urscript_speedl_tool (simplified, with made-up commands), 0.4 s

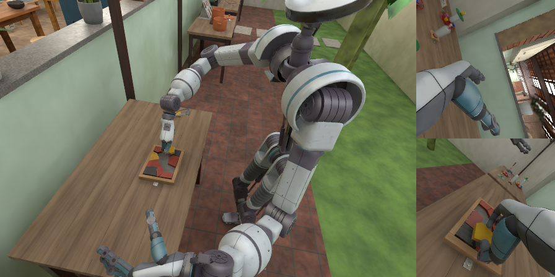R -147 888 840, -9 100 -3, -8 -4 -100, 22, tips 24 29 134, 25 86 136, 9 56 79. L -162 602 257, -67 -13 73, 74 -26 62, 119, tips 21 13 152, 30 -130 154, 6 -130 154. Base. Camera 949, 6 68 73, 100 -9 0

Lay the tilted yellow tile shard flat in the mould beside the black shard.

right: speedl(in_tool([-0.037, 0.025, 0.015, -0.08, -0.06, -0.54]), a=5)
right: rq_move(242)
right: set_thumb([0.000, 0.000, 0.000])
right: set_index([0.000, 0.000, 0.000])
right: set_middle([0.000, 0.000, 0.000])
left: speedl(in_tool([0.000, 0.000, 0.000, 0.00, 0.00, 0.00]), a=5)
left: rq_move(0)
left: set_thumb([0.000, 0.000, 0.000])
left: set_index([0.000, 0.000, 0.000])
left: set_middle([0.000, 0.000, 0.000])
set_base([0.000, 0.000, 0.000])
